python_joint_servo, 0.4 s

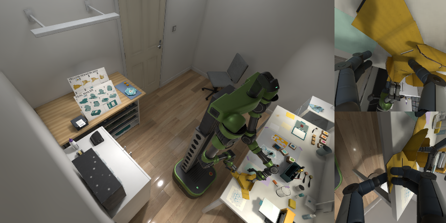R joints -72 -11 85 -7 -71 67, 285 59 776, 73 9 -68, 67 8 74, 1, tips 0 -9 130, 12 8 131, -12 8 131. L joints 3 10 62 43 -86 114, 413 150 783, -49 -13 -86, 40 -91 -9, 80, tips 0 49 146, 12 -48 147, -12 -48 147. Torso joints 743. Base. Camera 182 -910 2278, -44 48 -76, 65 75 10
right.servo_j([-1.248, -0.200, 1.491, -0.126, -1.239, 1.167])
right.gripper.move(0.001)
right.move_thumb(0.000, -0.009, 0.130)
right.move_index(0.012, 0.008, 0.131)
right.move_middle(-0.012, 0.008, 0.131)
left.servo_j([0.055, 0.171, 1.087, 0.751, -1.502, 1.993])
left.gripper.move(0.080)
left.move_thumb(0.000, 0.049, 0.146)
left.move_index(0.012, -0.048, 0.147)
left.move_middle(-0.012, -0.048, 0.147)
torso.move(0.743)
base.move(0.000, 0.000, 0.000)

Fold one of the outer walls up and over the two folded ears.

right.servo_j([-1.238, -0.198, 1.496, -0.116, -1.250, 1.153])
right.gripper.move(0.000)
right.move_thumb(0.000, -0.004, 0.126)
right.move_index(0.012, 0.004, 0.128)
right.move_middle(-0.012, 0.004, 0.128)
left.servo_j([0.046, 0.174, 1.075, 0.736, -1.491, 2.002])
left.gripper.move(0.085)
left.move_thumb(0.000, 0.053, 0.145)
